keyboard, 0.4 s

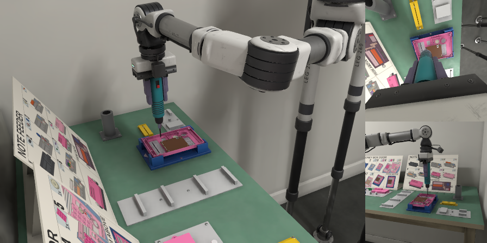R -91 403 873, 0 100 0, 91 0 42, 35. Base. Camera 581, -2 48 88, 100 5 0

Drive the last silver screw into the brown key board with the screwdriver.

> a38 r5 w69 x10
